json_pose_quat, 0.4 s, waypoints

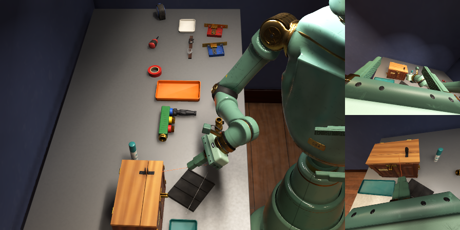R 448 -274 207, 60 -50 -63, -64 -76 0, 0. L 416 89 536, 49 -87 -12, -86 -50 10, 110. Camera 1100 267 1388, -49 -46 -74, -64 76 -5
{"right": {"position": [0.448, -0.274, 0.207], "rotation": [0.147, 0.847, -0.310, 0.406], "gripper": 0.000}, "left": {"position": [0.416, 0.089, 0.536], "rotation": [0.365, 0.662, -0.345, 0.556], "gripper": 0.110}}

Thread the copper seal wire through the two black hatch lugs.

{"right": {"position": [0.459, -0.278, 0.207], "rotation": [0.191, 0.812, -0.391, 0.390]}}
